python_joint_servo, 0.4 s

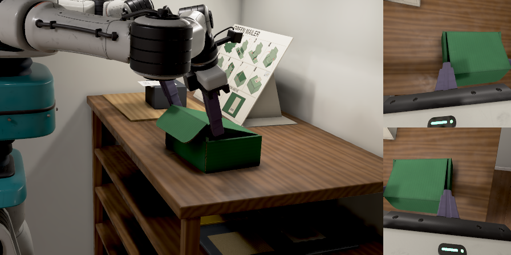R joints 85 55 -85 120 -104 73 -114, 474 -165 104, 32 21 -92, 4 -98 -21, 0. L joints 83 30 -83 119 -114 87 -80, 450 49 105, 36 -13 -92, 19 -96 21, 0. Torso joints 382. Base. Camera 22 -1213 430, 34 90 -27, 94 -34 3
right.servo_j([1.481, 0.957, -1.481, 2.088, -1.819, 1.271, -1.988])
right.gripper.move(0.000)
left.servo_j([1.447, 0.531, -1.449, 2.072, -1.997, 1.522, -1.391])
left.gripper.move(0.000)
torso.move(0.382)
base.move(0.000, 0.000, 0.000)

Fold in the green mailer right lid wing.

right.servo_j([1.476, 0.966, -1.478, 2.084, -1.804, 1.258, -2.008])
left.servo_j([1.441, 0.545, -1.448, 2.080, -1.996, 1.507, -1.401])
